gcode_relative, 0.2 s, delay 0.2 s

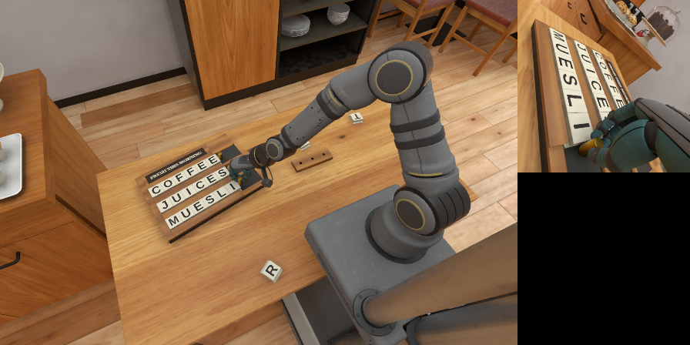R 414 271 52, 2 3 -100, 67 74 4, 6, tips 12 31 104, 21 50 105, 5 47 105. Base. Camera -30 415 794, 50 -23 -84, -42 -91 0

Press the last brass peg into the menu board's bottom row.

G91 G1 X-0.7 Y0.7 Z-5.7 A0.0 B0.0 C0.0 S0.0
